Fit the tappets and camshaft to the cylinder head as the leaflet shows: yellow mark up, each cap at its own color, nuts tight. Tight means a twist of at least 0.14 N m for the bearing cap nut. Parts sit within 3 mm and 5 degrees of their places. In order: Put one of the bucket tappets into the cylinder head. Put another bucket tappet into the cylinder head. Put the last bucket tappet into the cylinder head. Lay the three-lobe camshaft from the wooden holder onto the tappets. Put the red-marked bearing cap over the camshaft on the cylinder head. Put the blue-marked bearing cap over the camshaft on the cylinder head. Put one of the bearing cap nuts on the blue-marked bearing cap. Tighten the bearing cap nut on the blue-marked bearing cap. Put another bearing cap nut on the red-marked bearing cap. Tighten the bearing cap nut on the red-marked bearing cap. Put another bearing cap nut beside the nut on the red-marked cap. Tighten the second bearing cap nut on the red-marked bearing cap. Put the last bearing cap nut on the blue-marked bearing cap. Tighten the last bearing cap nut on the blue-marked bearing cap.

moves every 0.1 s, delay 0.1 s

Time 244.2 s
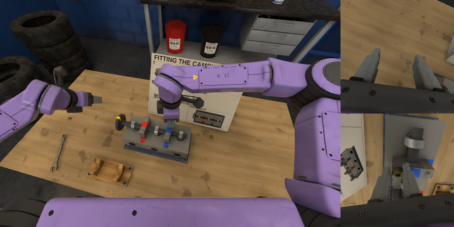C556 R499619319500600500514500401022e581554305 L416612343500579562600500500061e364577243 E500556

R500500500500419500500
R501500500500418500500
R501499499500418500500
R500499499500418500500
R500500499500418500500
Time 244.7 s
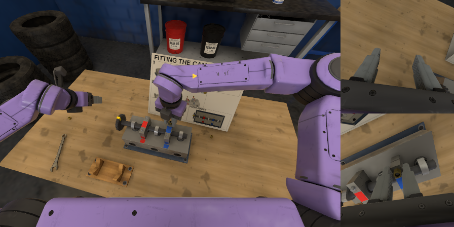C556 R499619319500600500594500466022e580551304 L416612343500579562600500500061e364577243 E500556

R500500500500418500500
R500500500500418500500
R500500500500419500500
R500500500500419500500
R500500500500419500500
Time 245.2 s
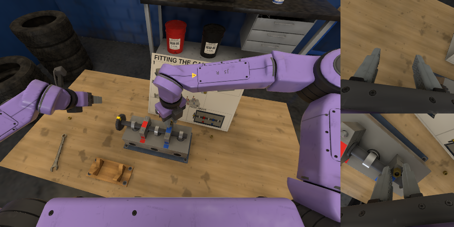C556 R499619319500600500573500568022e580548303 L416612343500579562600500500061e364577243 E500556

R500500500500418500500
R500499500500418500500
R500499500500418500500
R500500500500418500500
R500500500500419500500
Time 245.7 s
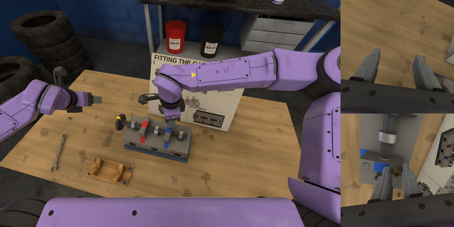C556 R499619319500600500474500596022e579546302 L416612343500579562600500500061e364577243 E500556

R501500500500419500500
R501500500500419500500
R500500500500418500500
R500500500500422500500
R500500500500442499500
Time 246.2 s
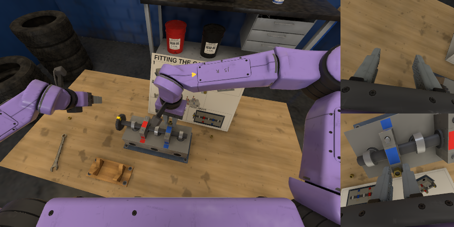C556 R499619319500600500402500522022e579544302 L416612343500579562600500500061e364577243 E500556

hold
hold
hold
R500500500500499500500
hold
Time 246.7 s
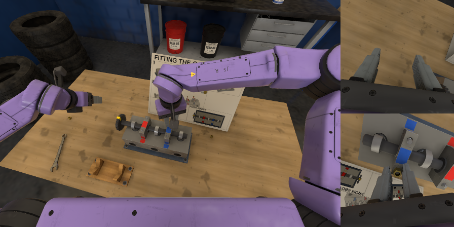C556 R499619319500600500404500471022e578544302 L416612343500579562600500500061e364577243 E500556

hold
R500500500500523500478
R500500500500547500500
R501500500500567500500
R501500500500576500500
R500500500500578500500
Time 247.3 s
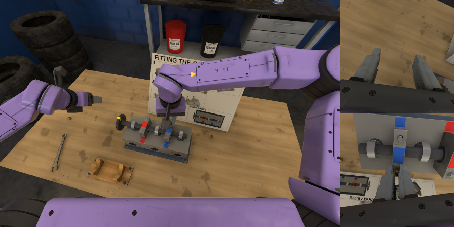C556 R499619319500600500400500507012e578544302 L416612343500579562600500500061e364577243 E500556

R500500500500579500500
R500500500500579500500
R500500500500579500500
R500500500500580500500
R500500500501580500500
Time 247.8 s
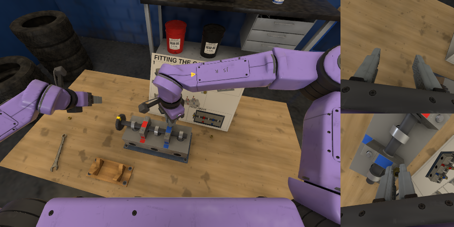C556 R499619319500600500456501590012e579545303 L416612343500579562600500500061e364577243 E500556

R500500500501580500500
R500500500501579500500
R500500501500579500500
R500500501500579500500e502509503
R500500501500579500500
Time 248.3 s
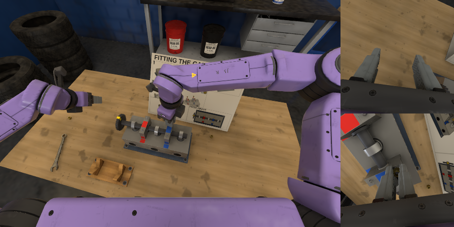C556 R499619319500600500557500582012e579547303 L416612343500579562600500500061e364577243 E500556

R500500501500579500500
R500500501500580500500
R500500501500576500500
R500500501500556500500
R501500501500533500500
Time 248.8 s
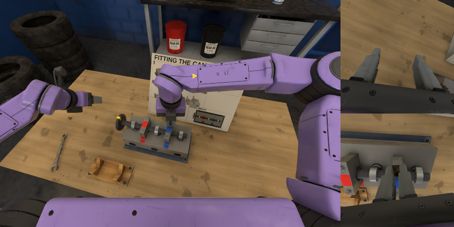C556 R499619319500600500600500490012e580551304 L416612343500579562600500500061e364577243 E500556

hold
hold
hold
hold
R501500501500507500500
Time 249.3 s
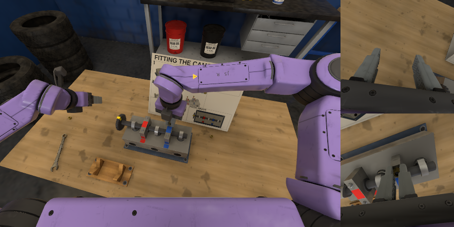C556 R499619319500600500593500462012e581551304 L416612343500579562600500500061e364577243 E500556

R501500501500515500500
R501500501500522499500
R501500501500525499500
R501500501500525500500
R501500501500525500500
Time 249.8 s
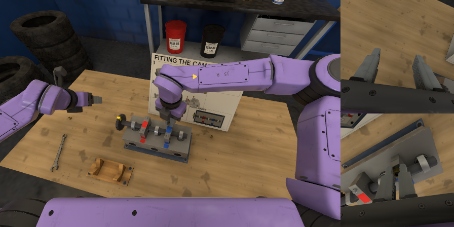C556 R499619319500600500584500446012e581552305 L416612343500579562600500500061e364577243 E500556

R501500501500526500500
R501500501500526500500
R501500501500526500500
R501500501500526500500
R501500501500527500500
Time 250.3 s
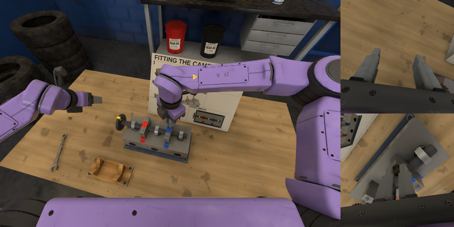C556 R499619319500600500564500423012e581553305 L416612343500579562600500500061e364577243 E500556

R501500501500526500500
R501500500500498500500
hold
hold
hold
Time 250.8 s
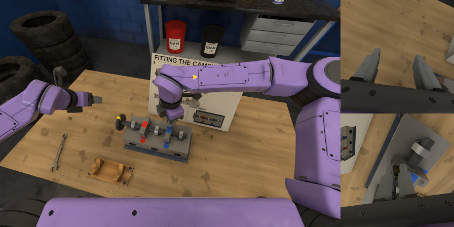C556 R499619319500600500546500411012e581554305 L416612343500579562600500500061e364577243 E500556

hold
R500500500500498500510
hold
hold
R500500500
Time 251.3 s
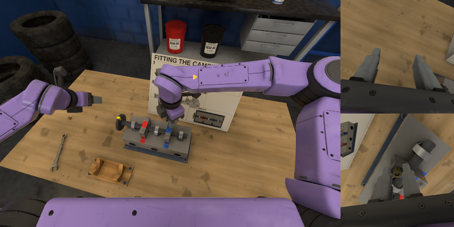C556 R499619319500600500551500414022e581553305 L416612343500579562600500500061e364577243 E500556

hold
hold
R504491499500499500500
R509482498501497501500
R525475496503491502500
R543476495505485503500
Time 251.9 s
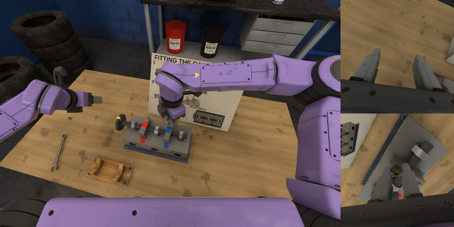C556 R499617318500600500552500415022e582552304 L416613343500579562600500500061e364577243 E500556

R560482495506479503500
R570488497507476503500
R574495500507475503500
R574501503508475503503
R574505506508475502500
